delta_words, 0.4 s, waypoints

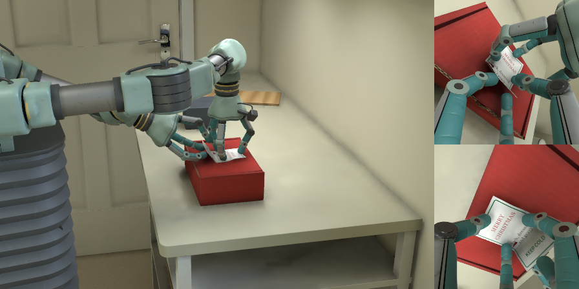R 25 552 1366, 1 100 1, -98 2 -19, 52, tips 0 -34 146, 29 16 147, -30 17 147. L -36 535 1349, 85 50 15, 51 -86 0, 29, tips 0 22 146, 19 -11 146, -20 -11 147. Base. Camera 641, 0 37 93, 100 0 0

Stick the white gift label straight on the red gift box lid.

R down 10 near 1 tipleft 1 open 2t500495501i499500500m502499500 L left 7 away 1 tipnear 4 ccw 4 tipright 2 open 1t500500500i500500500m500500500 B500500500
